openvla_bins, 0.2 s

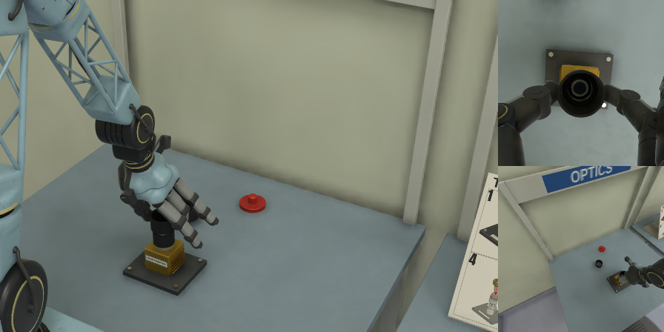R -180 107 1572, 15 66 74, 90 22 -38, 45, tips 0 -36 175, 30 103 173, 0 33 178, -30 96 176. Base. Camera 1063, 2 -85 -53

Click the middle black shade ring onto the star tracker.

128 132 130 128 128 128 51 128 128 128 128 128 128 128 128 128 128 128 128 128 128 128
